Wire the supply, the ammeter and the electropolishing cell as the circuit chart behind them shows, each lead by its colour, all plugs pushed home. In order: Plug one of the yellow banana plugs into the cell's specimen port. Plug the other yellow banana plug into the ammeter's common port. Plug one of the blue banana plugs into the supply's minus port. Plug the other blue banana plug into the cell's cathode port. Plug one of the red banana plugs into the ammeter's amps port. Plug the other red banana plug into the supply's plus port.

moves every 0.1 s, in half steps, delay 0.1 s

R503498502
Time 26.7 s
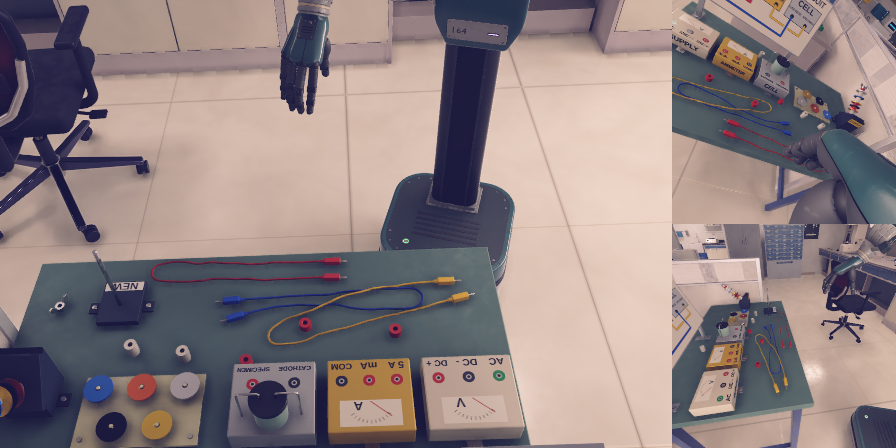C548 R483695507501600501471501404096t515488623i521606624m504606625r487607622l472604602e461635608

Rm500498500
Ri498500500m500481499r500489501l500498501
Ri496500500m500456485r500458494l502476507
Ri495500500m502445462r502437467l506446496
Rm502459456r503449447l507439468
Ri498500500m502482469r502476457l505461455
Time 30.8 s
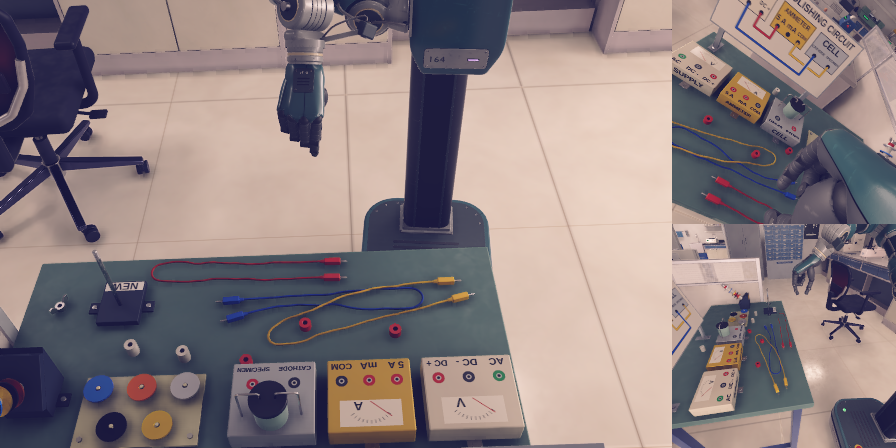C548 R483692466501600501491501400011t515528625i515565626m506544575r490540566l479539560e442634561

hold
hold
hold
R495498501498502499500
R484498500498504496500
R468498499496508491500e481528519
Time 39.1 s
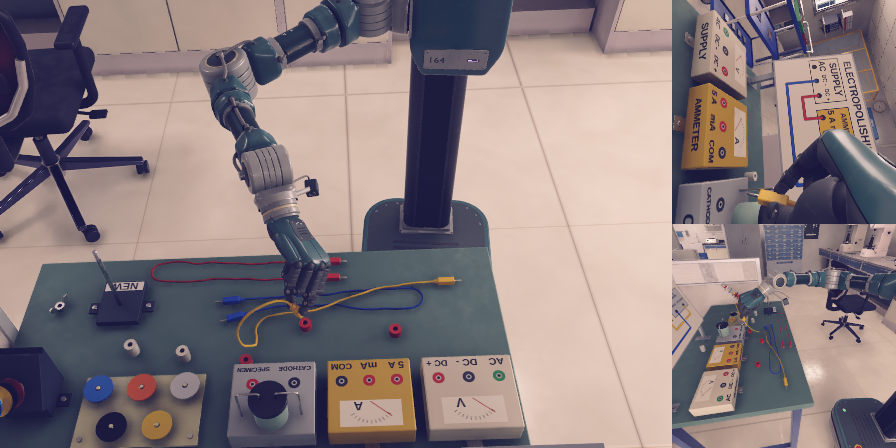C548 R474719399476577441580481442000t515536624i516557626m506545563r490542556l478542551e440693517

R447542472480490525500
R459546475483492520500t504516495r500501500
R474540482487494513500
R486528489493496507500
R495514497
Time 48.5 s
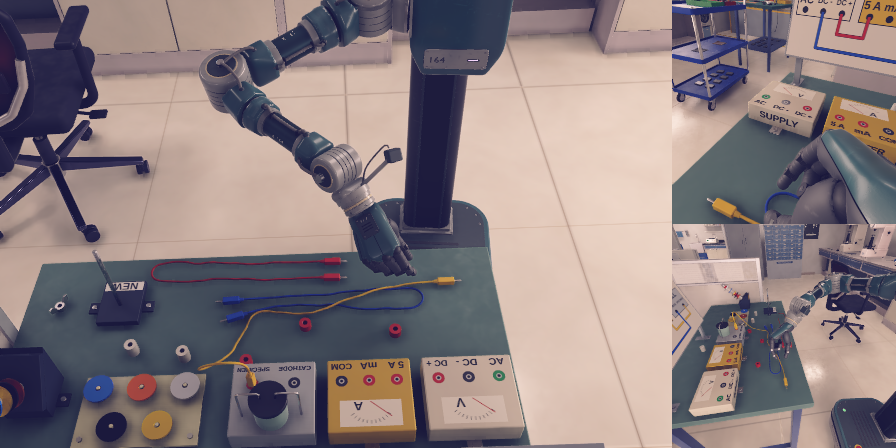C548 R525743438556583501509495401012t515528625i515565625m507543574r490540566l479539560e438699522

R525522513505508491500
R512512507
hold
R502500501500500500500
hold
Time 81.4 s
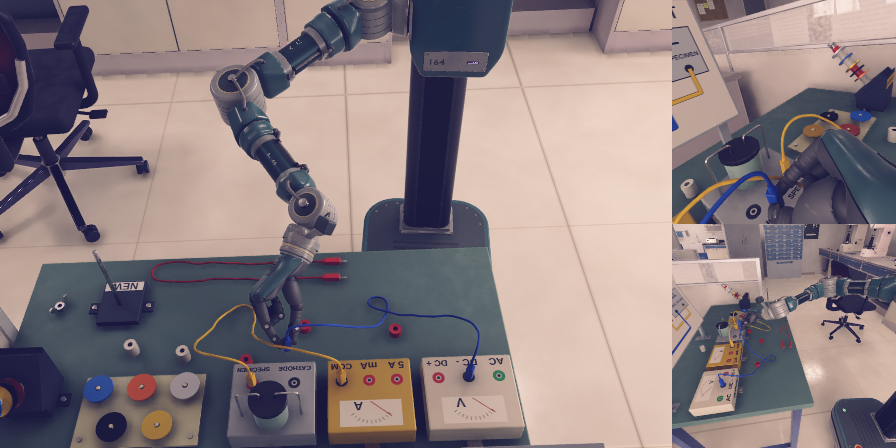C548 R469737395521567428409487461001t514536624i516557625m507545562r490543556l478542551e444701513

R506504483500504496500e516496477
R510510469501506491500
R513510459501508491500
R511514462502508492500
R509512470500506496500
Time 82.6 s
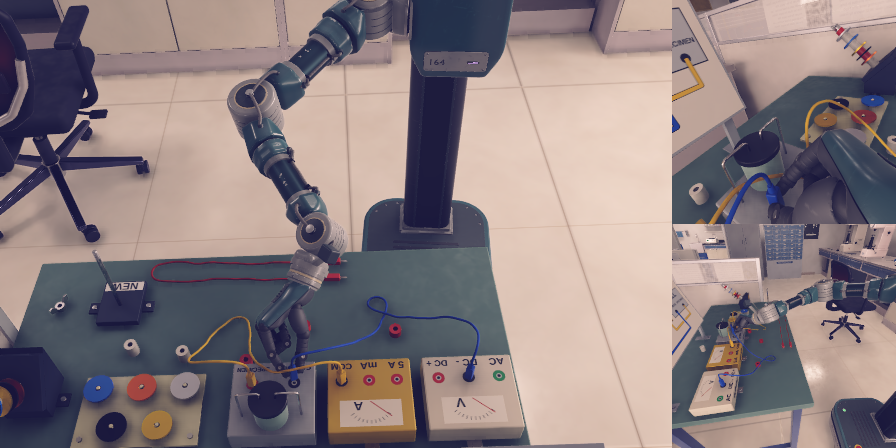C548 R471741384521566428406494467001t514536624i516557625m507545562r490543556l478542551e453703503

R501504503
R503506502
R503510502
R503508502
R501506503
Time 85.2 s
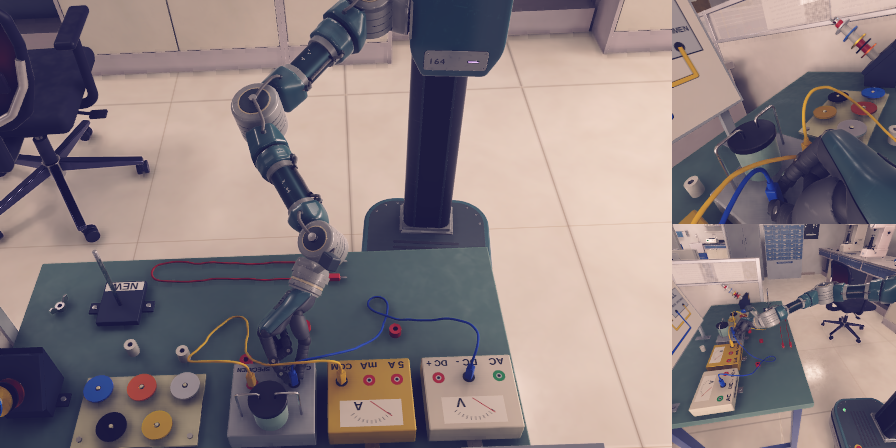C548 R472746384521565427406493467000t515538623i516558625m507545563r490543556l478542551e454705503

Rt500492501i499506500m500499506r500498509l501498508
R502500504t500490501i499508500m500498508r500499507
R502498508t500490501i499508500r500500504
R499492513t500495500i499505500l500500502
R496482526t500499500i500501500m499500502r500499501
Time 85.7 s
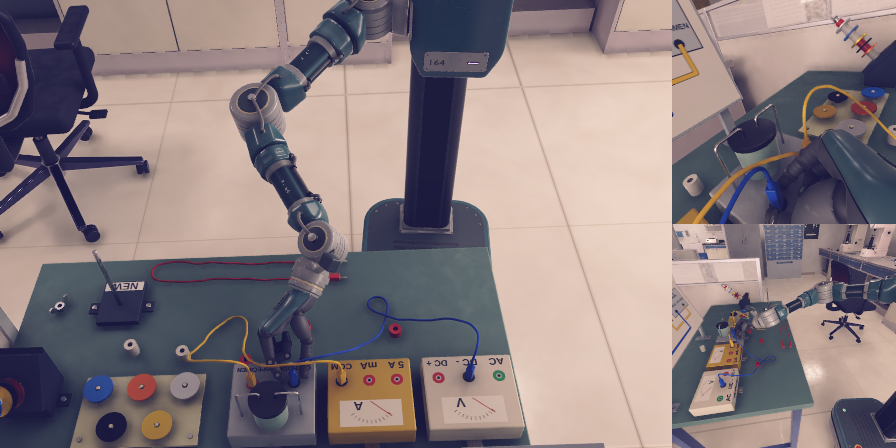C548 R472746384521566428406494467010t515529624i515565625m507543572r490541565l479540559e454705503

R491474537i500499500
R491462546500496500500
R489456552502490501500
R490454555503482502500e453466551
R494462555503474502500
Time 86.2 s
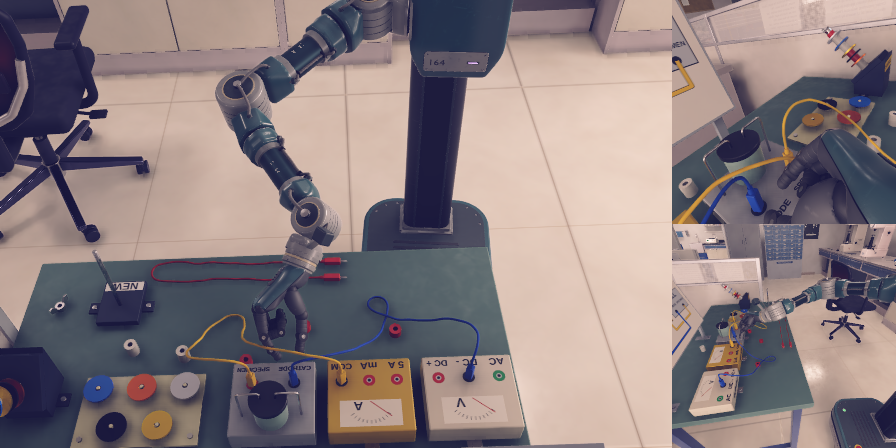C548 R469739393523566429407493464012t515528624i515566625m506543574r490540566l479539560e445702511

R497472555505468503500
R498484557507464504500
R500490558507462504500
R501496559505460503500
R504500559505462503500
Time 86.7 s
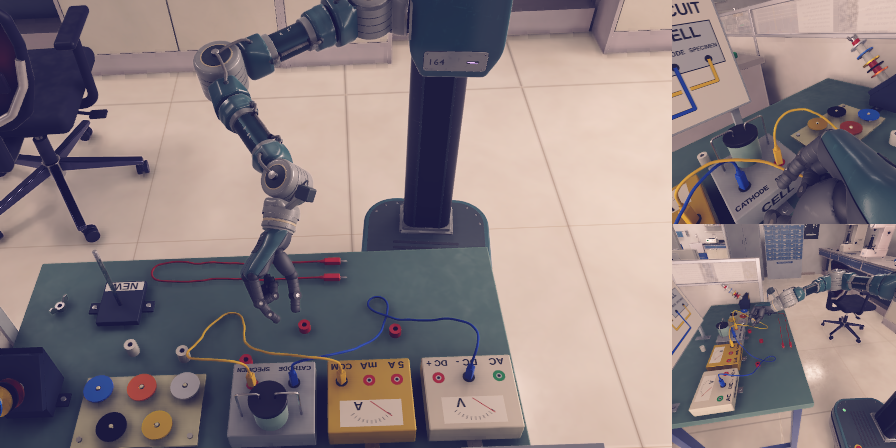C548 R468733408539570440420493440012t515528624i515566625m506543574r490540566l479539560e434695527

R507502558505462503500
R508506556507462504500
R507510558507462504500
R508512556505462503500
R509514555505462503500
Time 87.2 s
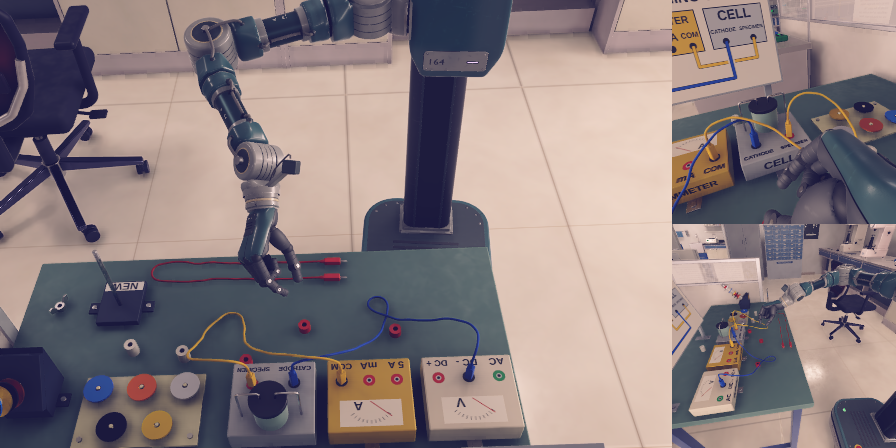C548 R470734423554574459445494417012t515528624i515566625m506543574r490540566l479539560e429690541

R510518553505462503500
R512522554507462504500
R514528551507462504500
R517530545505462503500
R519532538505464503500
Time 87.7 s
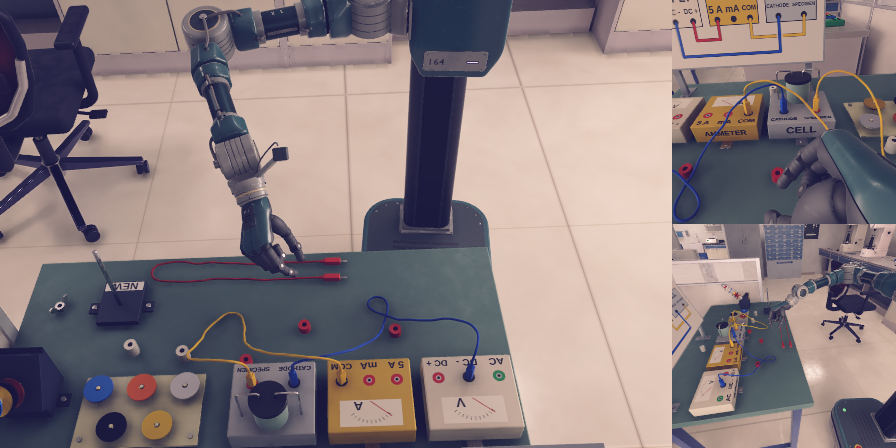C548 R472740437561577482475497403012t515528624i515566625m506543574r490540566l479539560e427689549

R519534530503468502500e500502496
R518530520503478502500e503504488
R513520513501486503500
R509512508
hold
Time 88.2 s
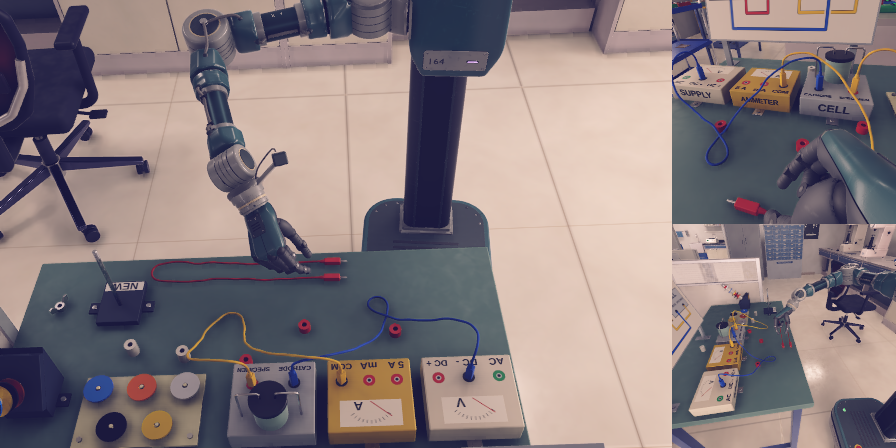C548 R475748444562578499498500400012t515528624i515566625m506543574r490540566l479539560e427691548

hold
hold
R512500500
R522504499
R534512498
R540520499
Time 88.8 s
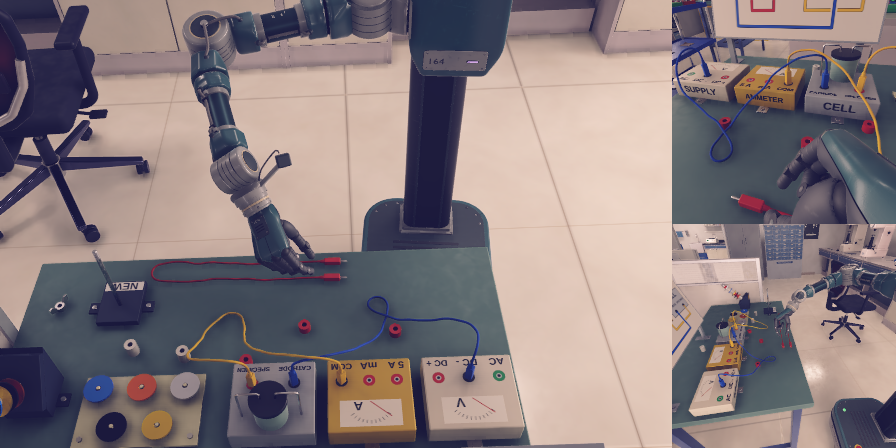C548 R477749445562579499499500400012t515528624i515566625m506543574r490540566l479539560e427691547

R538526500
R528528501
R516526500500502500500
R509522501t500503500i500498500
R503516502t500505500i500496500
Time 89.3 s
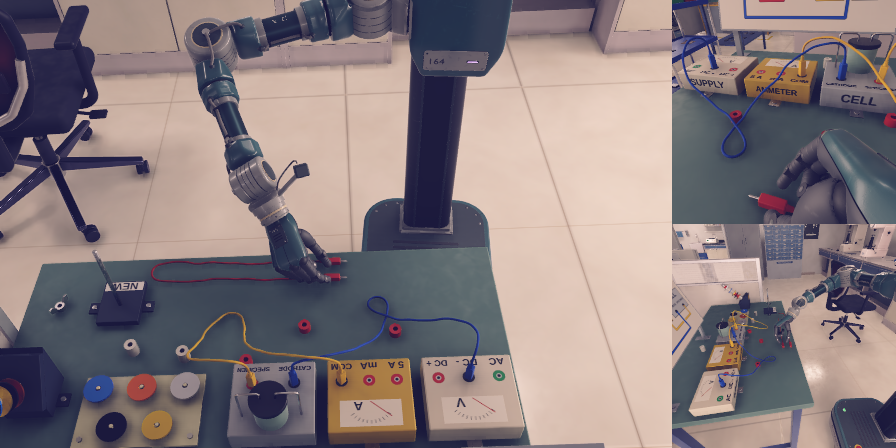C548 R485755444562579499498500400012t515528624i515566625m506543574r490540566l479539560e428693543

R503508502i500496500
R503502502t500504500i500496500
Rt500504500i500495500
Rt500504500
Rt500504500i501495500
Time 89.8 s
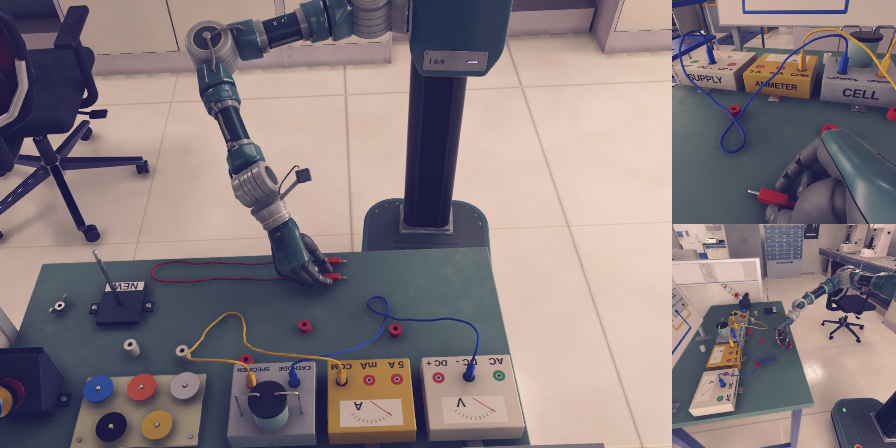C548 R485758444562579499498500400003t515534624i516560625m506543574r490540566l479539560e429694543

Rt500503499i500497499
Rt501508497i502491497m500500498r500501498l500500498
Rt501514495i502486494m501500497r500500497
Rt501515494i502485494r500500497l501500497
Rt501515495m500500497r500500497
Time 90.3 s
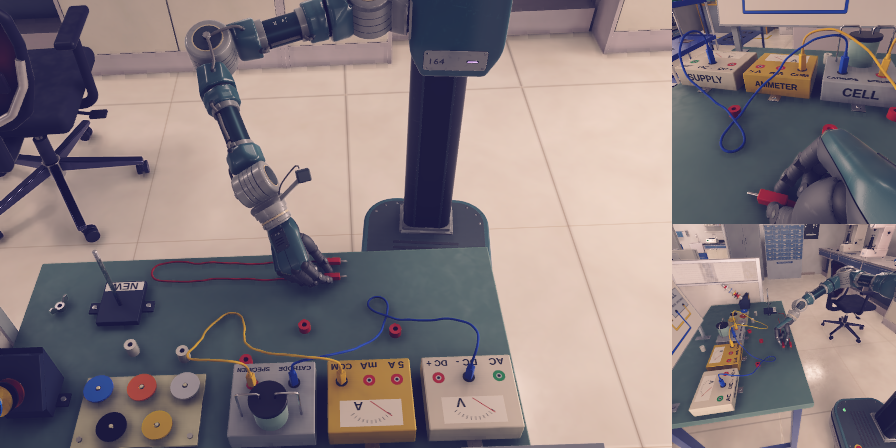C548 R485758444562579499498500400000t515536624i516558625m506543572r490540564l478539558e429694543

Rm500500497r500500497l501501498
R502496501t502515495m500500497r500500497l501500498
R502486501500498504500m500500497r500500497l500500498
R505472499498498508500
R510454495495496516500m500500497r500501497l500500498
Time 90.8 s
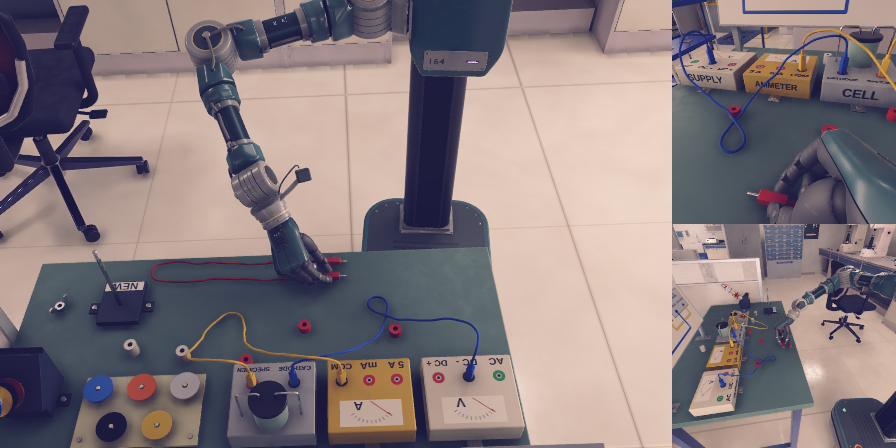C548 R485757444561579499498500400000t515536624i516557625m507544568r490540560l479540555e428694543

R515440491493494524500
R521430485491490530500m500500497l500501498e503468480
R527430479489490533500
R531432472488490535500m500501498r500501499l500501499
R535436470489490538500
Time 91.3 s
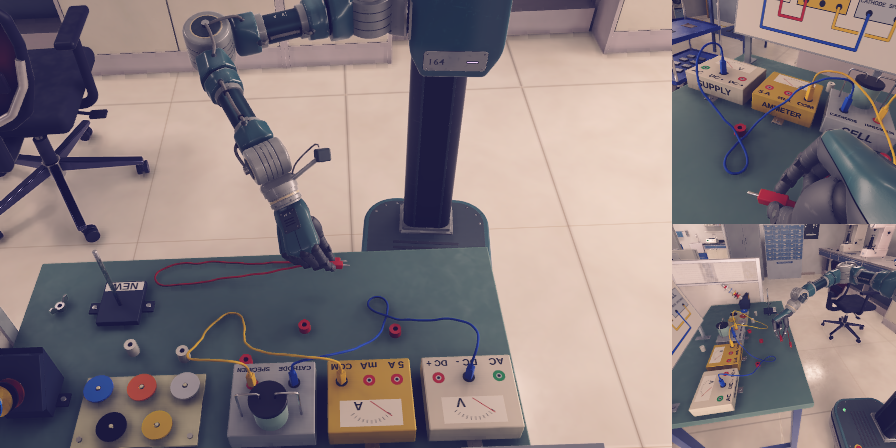C548 R488743441544590496505493400000t515536624i516557625m507544564r490541557l478541552e429687540

R538440465489490538500
R540446461489490538500r499501499l500501499
R542452458488490535500
R545456457488488535500
R546460455489488538500
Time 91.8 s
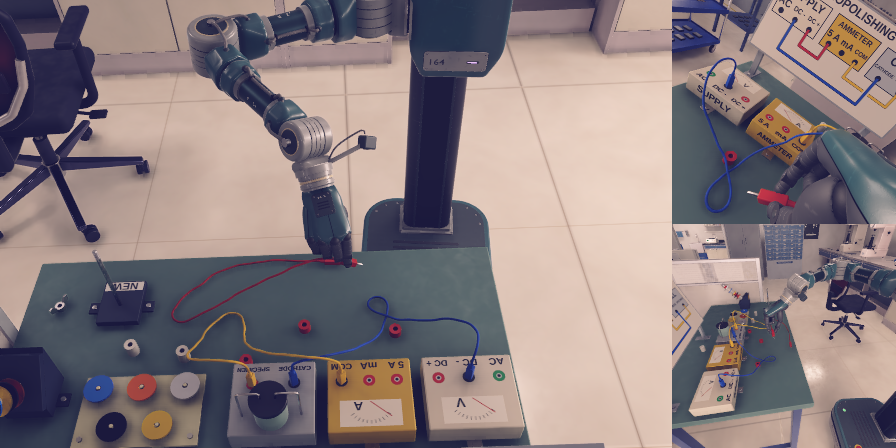C548 R496729431514598489518487402000t515536624i516557625m507545563r490542556l478542551e434681526

R547462454489490538500e546466432
R546468451487490537500e549468436
R547472449487490537500e552472438
R548478448490490536500e560474436
R549480446490490536500
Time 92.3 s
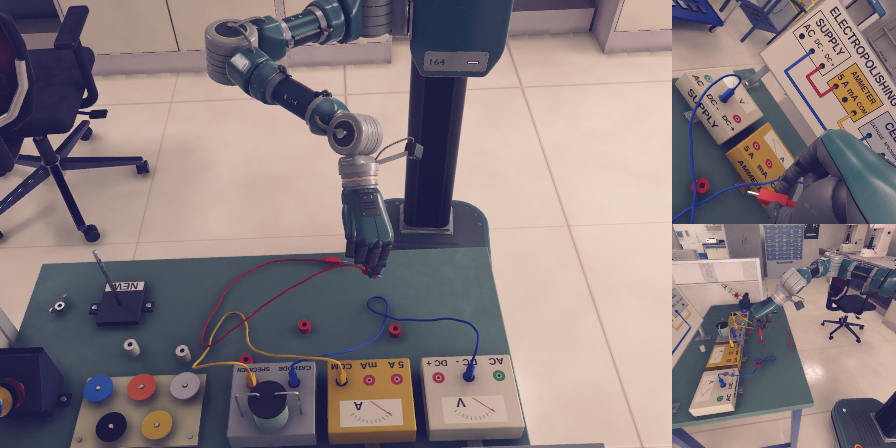C548 R506721418483596479532485406000t515536624i516557625m507545563r490542556l478542551e446673509

R547486447487490537500
R545492445487490537500
R545500445487488537500
R543510444487488537500
R538522446487490537500
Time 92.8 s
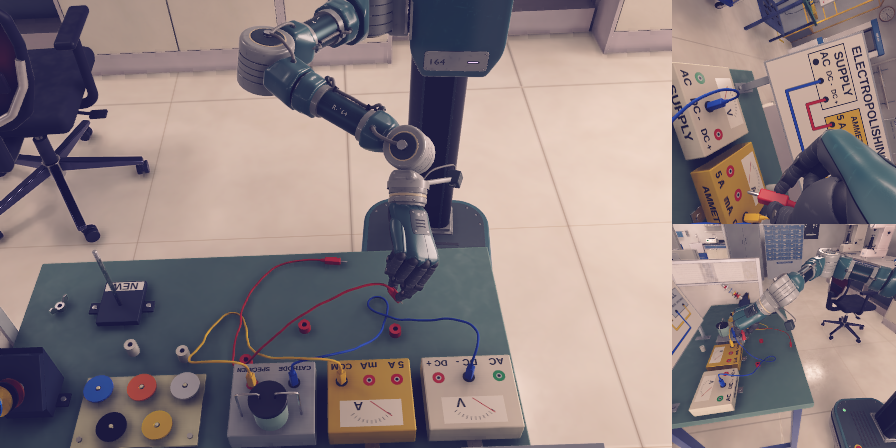C548 R516717403457584467545488411000t515536624i516557625m507545563r490542556l478542551e464669494

R531532449488490535500e569512460
R523542458490490531500
R515546467491492527500
R506542478493494519500
R502532489495496511500
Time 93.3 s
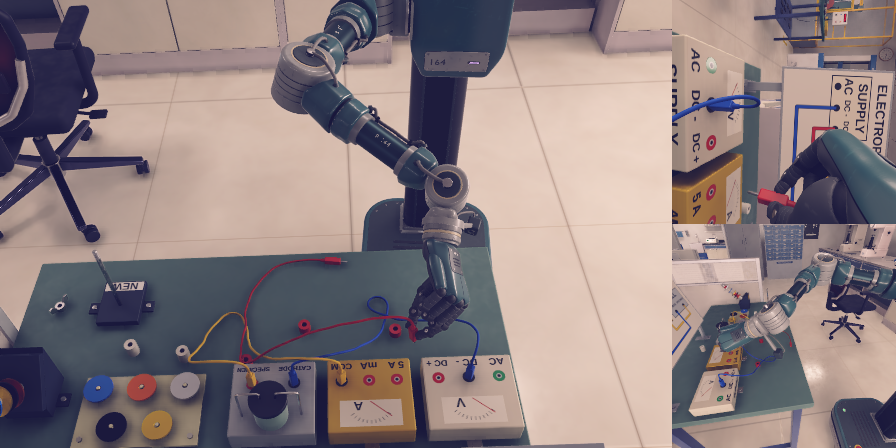C548 R523726390438565455555494416000t515536624i516557625m507545563r490542556l478542551e479673486

R499514497
hold
hold
R500508500499500502500
R493518496
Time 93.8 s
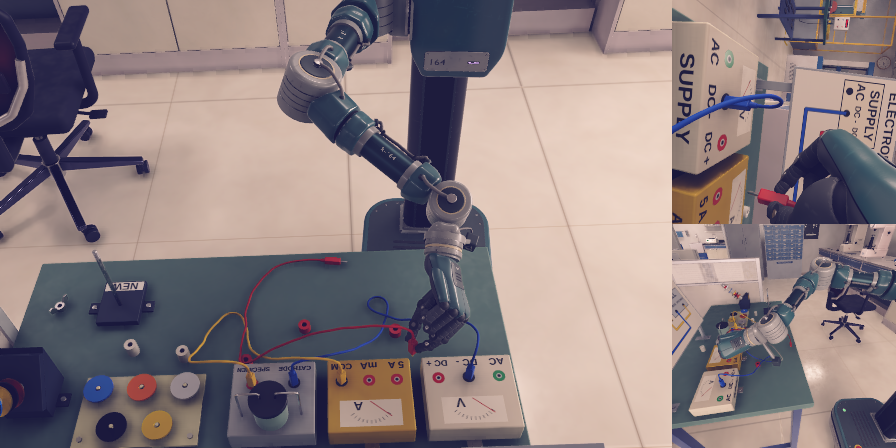C548 R522730388436561453556495417000t515536624i516557625m507545563r490542556l478542551e481676484

R486534492501498503500
R480542490500498504500
R480540490500498504500
R485526491
R488514493e504508498
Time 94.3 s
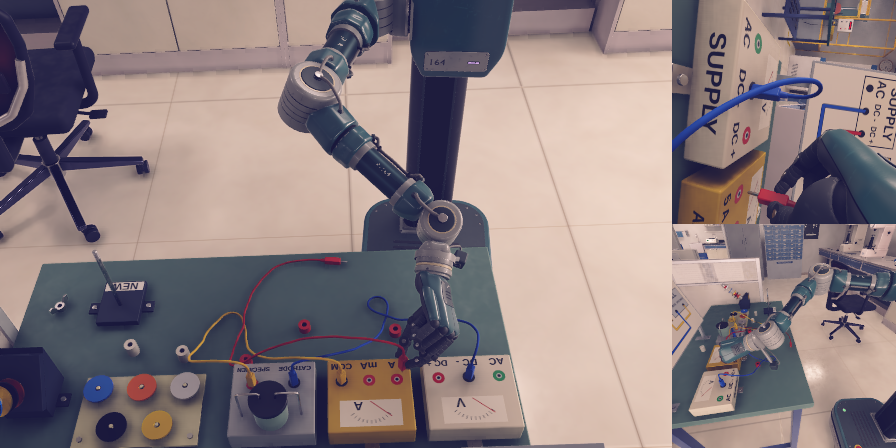C548 R518739385435559452557497418000t515536624i516557625m507545563r490542556l478542551e481681484

R493506496
hold
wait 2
R502500501
R502502501
R501504503
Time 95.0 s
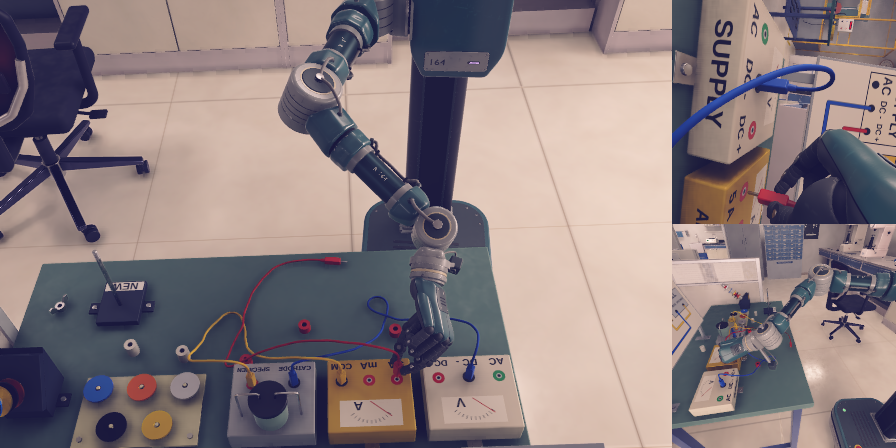C548 R517740384435559452557497418000t515536624i516557625m507545563r490542556l478542551e481682484

R502508504
R502510504
R503510502
R502506501t503516495i502486495m500500499r500501500
R502504501502500501500
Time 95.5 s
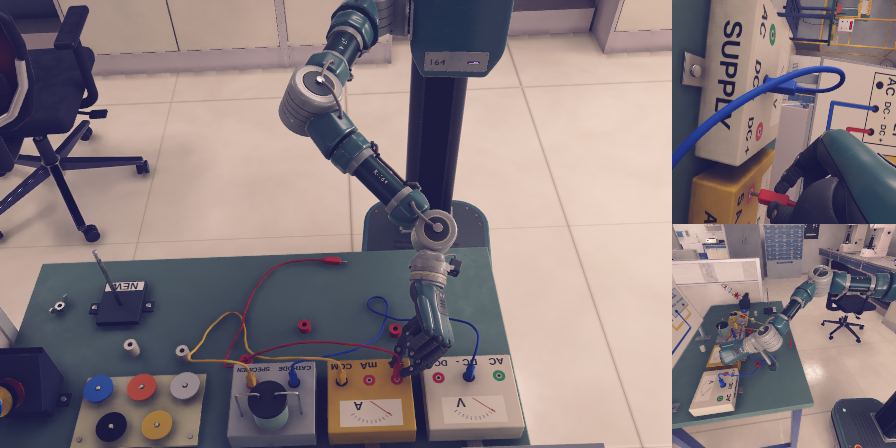C548 R517742384435559452557497418000t515536624i516557625m507545563r490542556l478542551e481683484

hold
hold
hold
R499504502505500491500t504518493i504481493m500500501
R496508502513500482500t505530486i506470485r500500501l501500501
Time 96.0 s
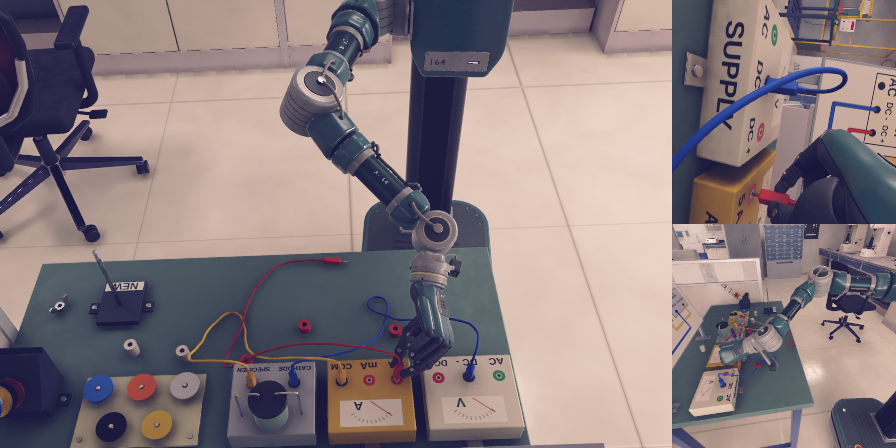C548 R517743384435559453557497418000t515537624i516558625m507545562r490543556l478542551e481683484

R493512503515500479500t506536480i507464479
R492514505516500477500t506536480i506463478
R491518506516500477500t507536480r500500499l500500499
R491520506518500478500m500500499
R492526505520500479500
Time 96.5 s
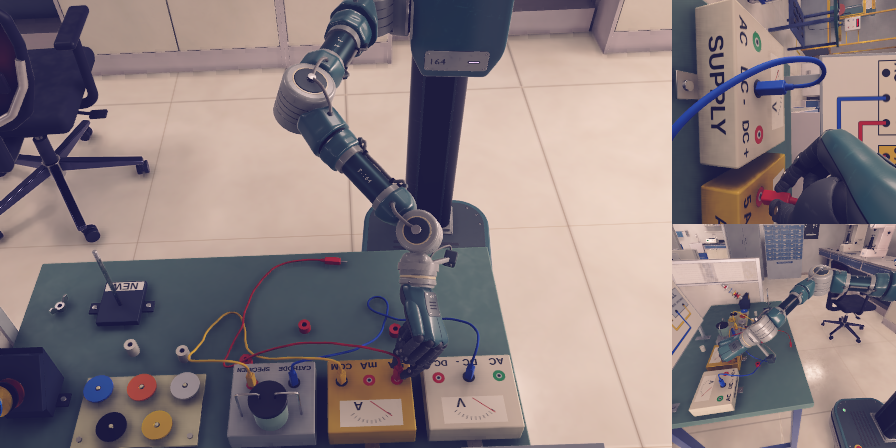C548 R516744385448576460557497418000t514539623i516559626m507545563r490543556l478542551e478683485

R494526506520500479500
R496522507514502485500
R496524507
Rt507534481i509461477
hold
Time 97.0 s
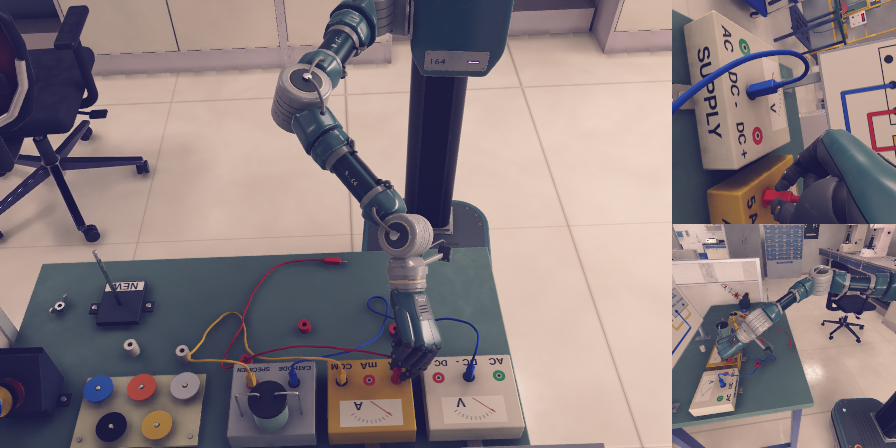C548 R516745385458585467557496418000t513540623i516560626m507545562r490543556l478542551e476683486

R498522508
R499514506
R500506504t506526488i506469485e507492497
R500502504t502509497i502489497e507490497
R501500503t499500500i500501500e505494499
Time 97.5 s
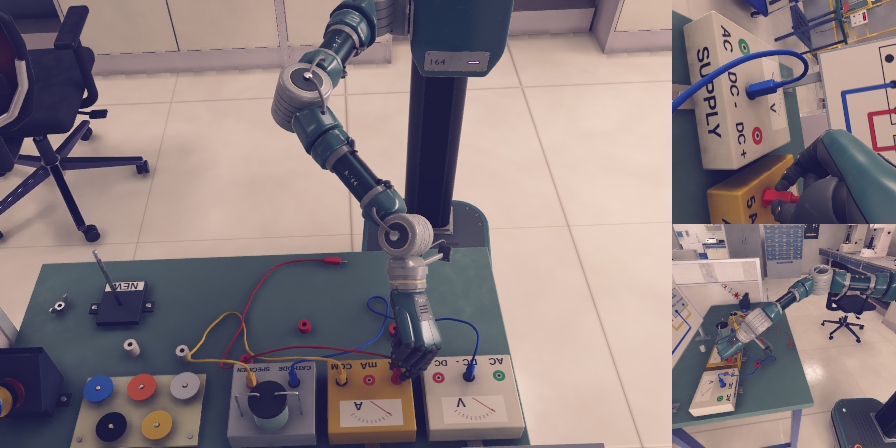C548 R516745385458585468557497418000t513539623i516560626m507545562r490543556l478542551e477683486

R500500504t500499500e500506500
Rt500499500i500501500e501506498
R504496505t500498499i500501499
R511492509t500493500i499504499m500500502r500499502l500499501
R520480517t501492501i499504499
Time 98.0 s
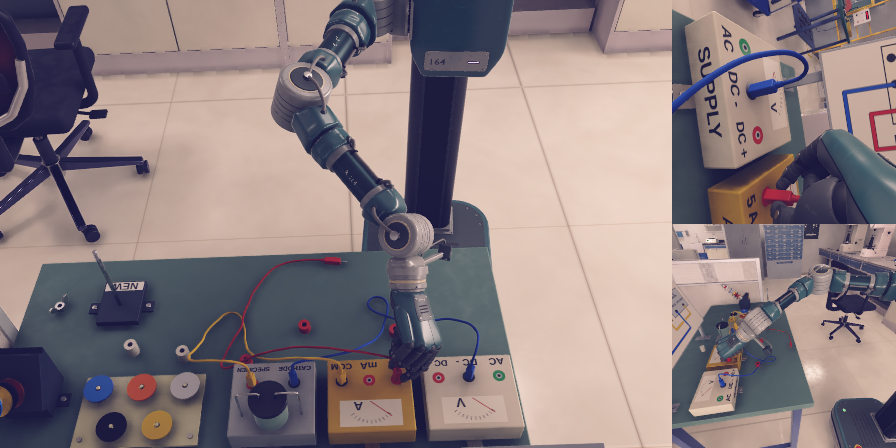C548 R516745385458585469556498417002t512537623i515564626m507545562r490543556l478542551e477682486

R528468524t502493502i500503500m500500505r500498506l501498505
R530456532499502497500t502496501i500499500m500499508r500499504l501499503
R523448542502504492500l501499506
R504452554505508484500t501499500m499501504r500500502e463468522
R486460562506512478500m499500502l500499504
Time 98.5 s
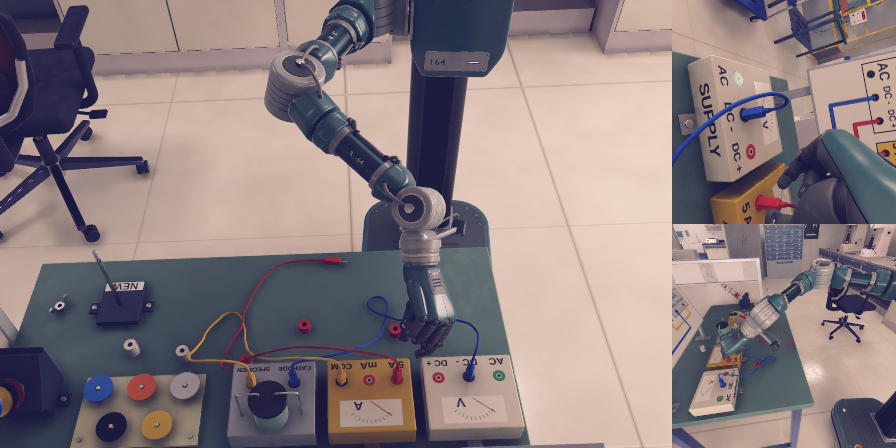C548 R522735393460587471555497417011t514529624i515566625m507544571r490541561l479540557e474677487

R469476566508514472500m500500502r500500502l500500502
R458486566508516467500m500500502r500500502
R450496566509518466500m500500502r500500502
R450498566509518466500r500500502
R451502564509518466500
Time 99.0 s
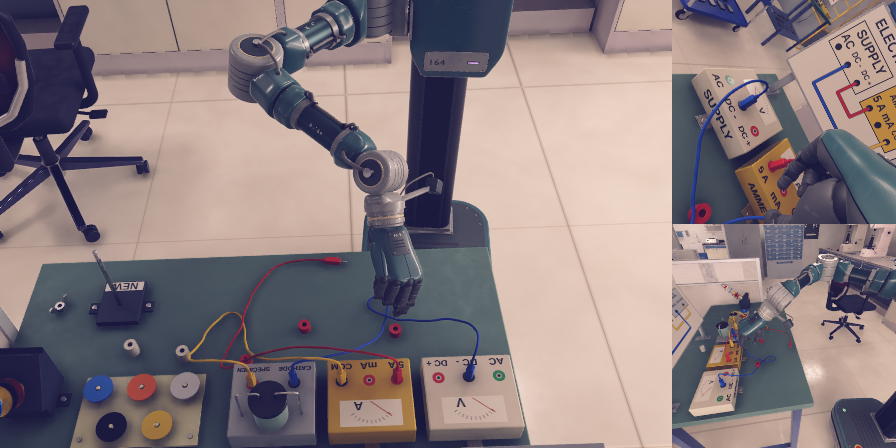C548 R513731409481596481541490409011t515528624i515565625m506544574r490541565l478539559e456675499

R450506563509518466500
R447510564509516466500e439516573
R445508563509516466500
R445510563509516466500
R447514564509518466500
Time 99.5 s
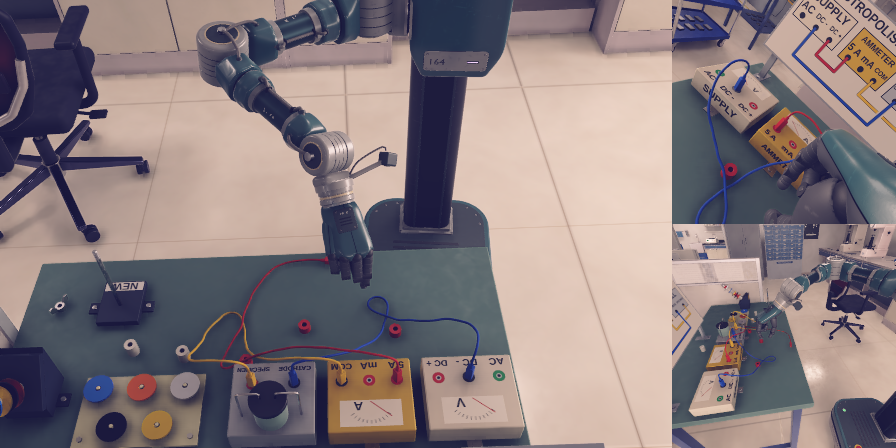C548 R500733426509599489523487404011t515528624i515565625m506544574r490541565l478539559e439679517

R447518564509518466500
R448518562509516466500
R448520562509516466500
R448524562508516467500
R451528561508518467500
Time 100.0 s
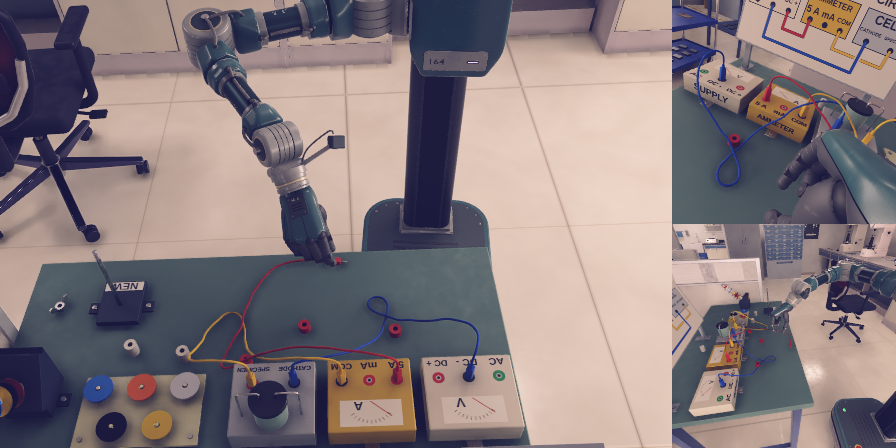C548 R487737441537593493504491401011t515528624i515565625m506544574r490541565l478539559e429685539

R454532561509518466500
R461538556509514470500
R469542547508512475500
R482538533506508483500
R492528521502506489500
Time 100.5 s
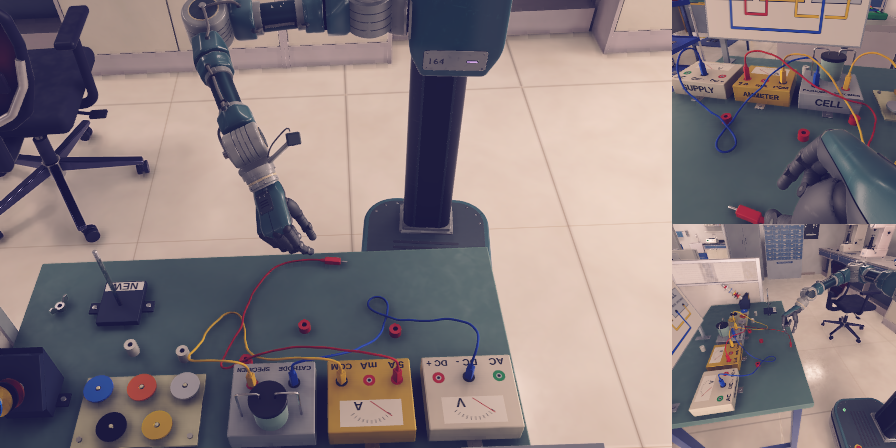C548 R477746455559580493490499401011t515528624i515565625m506544574r490541565l478539559e426688558

hold
R502504504
hold
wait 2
R512500500
R523504497
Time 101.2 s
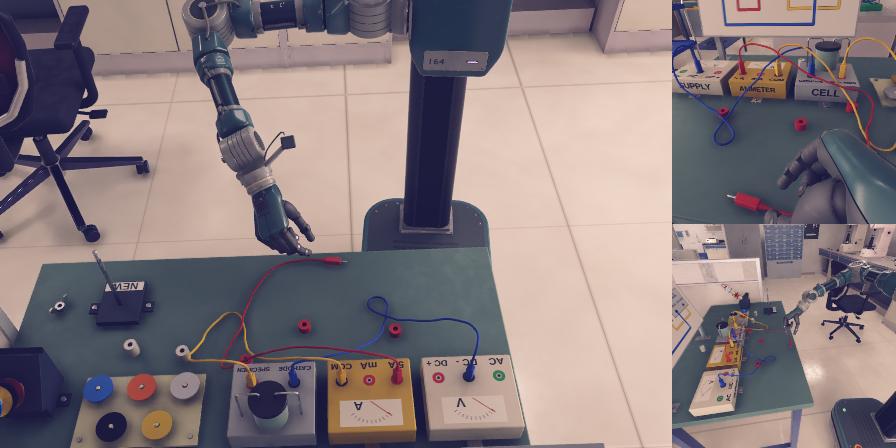C548 R476749456561579492488500401011t515528624i515565625m506544574r490541565l478539559e426688560

R536510494
R544516494
R540524496
R527528498
R516528500
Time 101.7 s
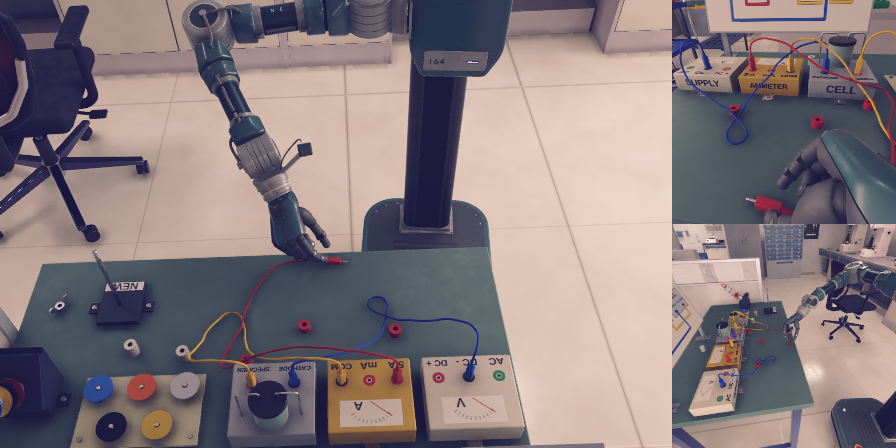C548 R484753455561579492488500401011t515528624i515565625m506544574r490541565l478539559e426689555

R509522501t500502500i500498500
R504514500t500504500i500495500
R502508501t500504500
Rt500504500i500495500
Rt500504500i500495500
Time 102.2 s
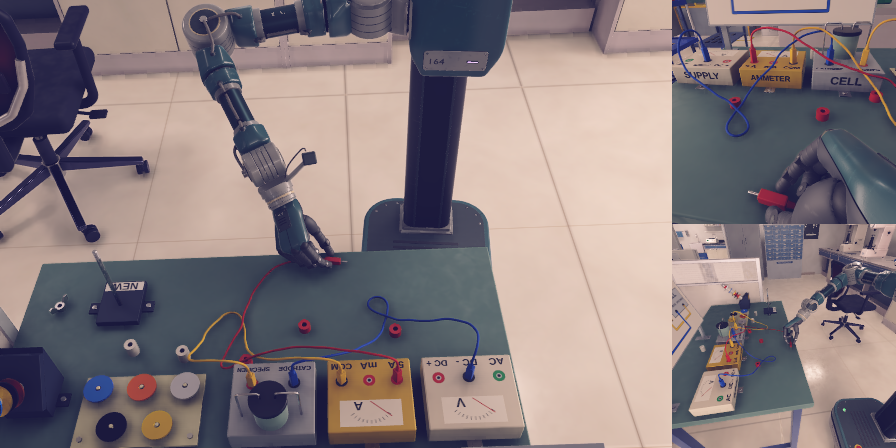C548 R485758454561579492488500401005t515532624i515561625m506544574r490541565l478539559e426690553

Rt500504500i501495500
Rt500502500
Rt501505499i501494498m500500499
R503500502t501511496i502489495m500500497r500500497l501500498
Rt502516494i503485493
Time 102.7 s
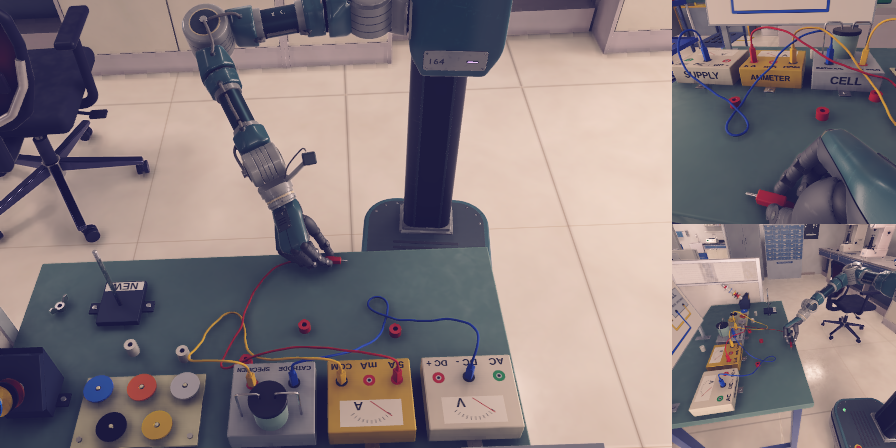C548 R485757454561579492488500401002t515534625i516557626m506544574r490541565l478539559e426691553

Ri502486494m500500497r500500497l501500497
Ri502485495m500500497r500500497
Rm500500497l501500498
Rm500500497r500500497l500500498
hold
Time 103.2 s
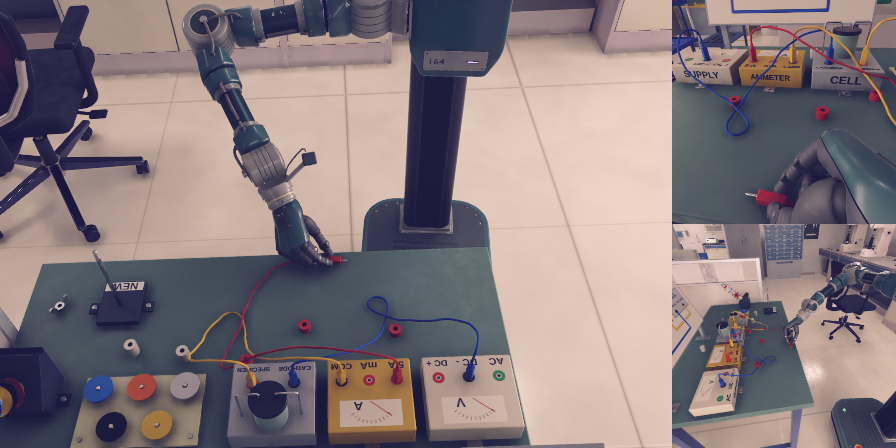C548 R485758454561579492488500401000t515535624i516557626m506544569r490540561l479539556e426691553

R506498501m500500497r500501497l500500498
hold
Rm500500497r500501498l500501498
hold
Rm500501498r499501498l500501498
hold
R503494502
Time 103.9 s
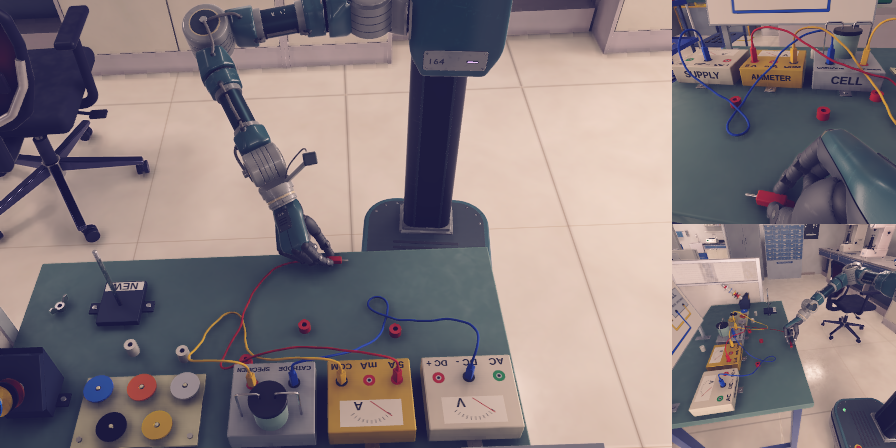C548 R485758454561579492488500401000t515535624i516557626m506545564r490542556l478541552e426691552

R504482500498498503500
R508466498493494507500e499490502
R511450493489488514500e499486502
R516440489486484519500e498486499
R521438485482480522500
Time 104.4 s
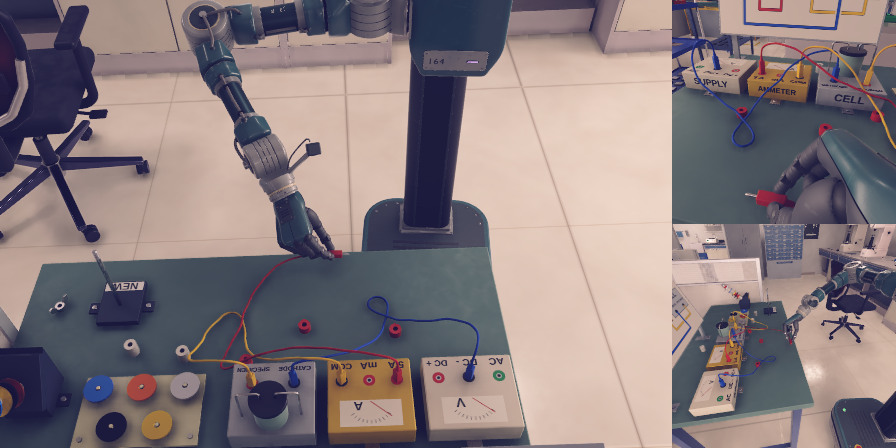C548 R486750453556582491494494400001t515535624i516557626m506545564r490542556l478541551e426689553

R526440481481478524500
R531444477480478525500
R533446473480478525500
R535450470478478524500
R534454467478478524500
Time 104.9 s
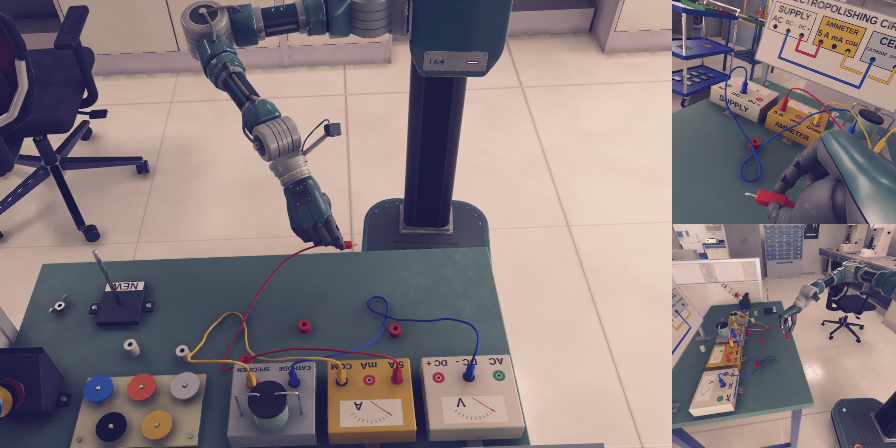C548 R492736447540591486516478404001t515535624i516557626m506545564r490542556l478541551e427686549

R537458466478478524500
R538460465480480525500
R539464463480480525500
R540466461480478525500
R543470461478478524500e519482450
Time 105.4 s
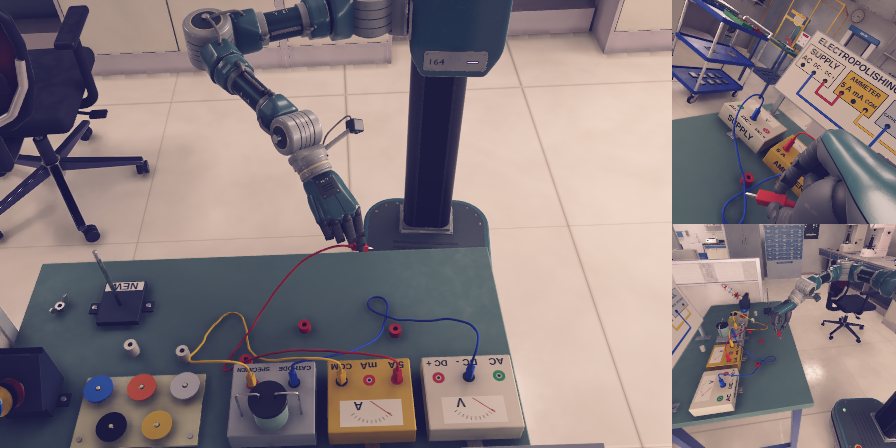C548 R500727437524594474540467414001t515535624i516557626m506545564r490542556l478541551e430684537

R542472458478478524500
R544474459478478524500
R542478458480478525500
R542480458480480525500
R542484458480480525500
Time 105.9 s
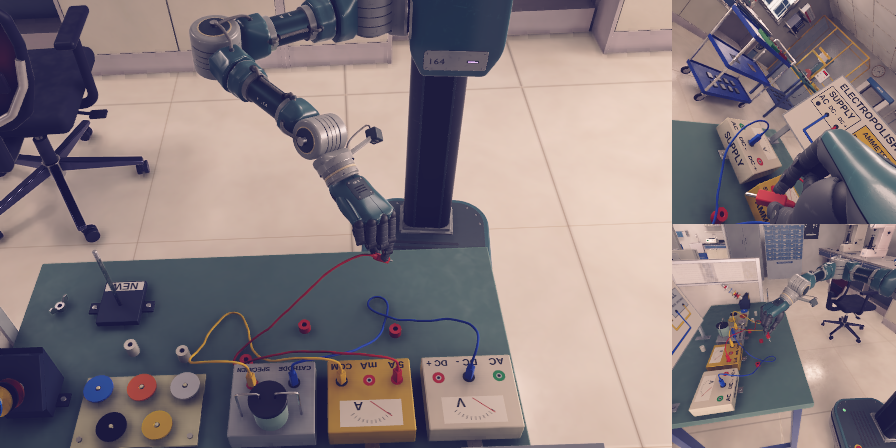C548 R510720425510591461563464431001t515535624i516557626m506545564r490542556l478541551e435680524

R543486456478478524500
R543488456478478524500t503514495m500500499r500501500l500501500
R542492455478478524500
R542496455480478525500
R543502453480478525500e539488456
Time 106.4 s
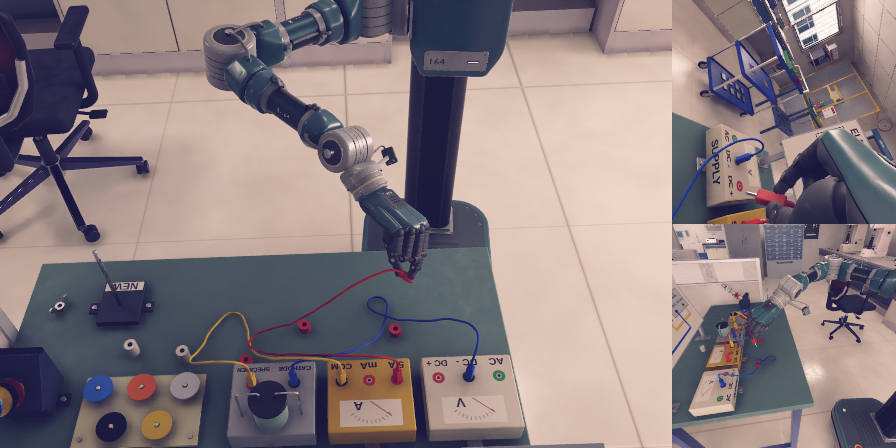C548 R520717413500583445582468452001t516535624i516557626m506545563r490543556l478542551e444677512

R542506455480478525500e540490457
R540512454478478524500e542494458
R536518456478478524500e540504461
R532526456478480524500e543506461
R527534463481480524500e536512468
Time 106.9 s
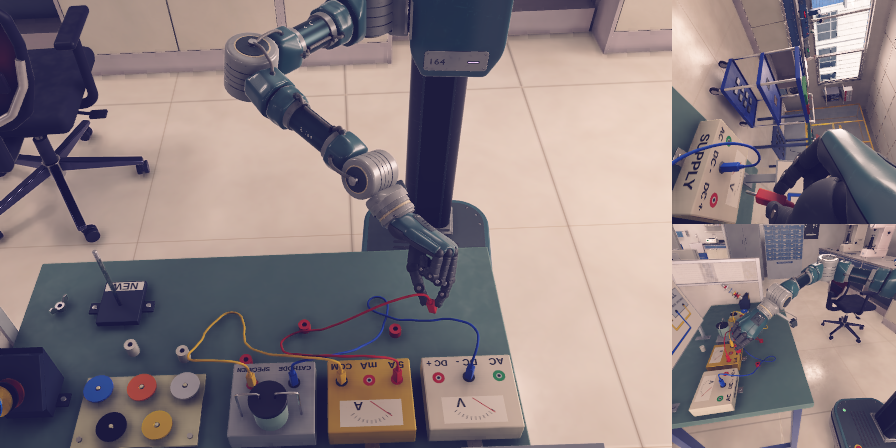C548 R530720400495571430595481474001t516535624i516557626m506545563r490543556l478542551e454675501

R523542467482482522500
R516540474486486515500
R509532485492492509500
R504518493497496505500
hold
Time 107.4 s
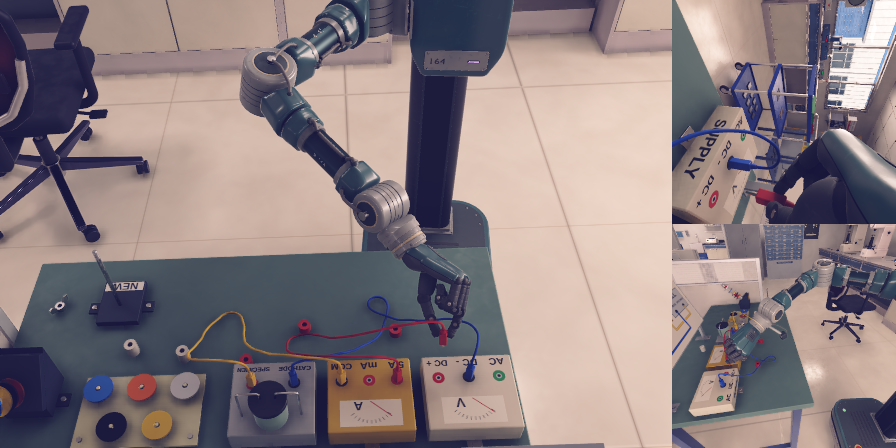C548 R533729392495562422599492487001t516535624i516557626m506545563r490543556l478542551e462679494

R503502502499500502500
hold
hold
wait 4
R503498507
hold
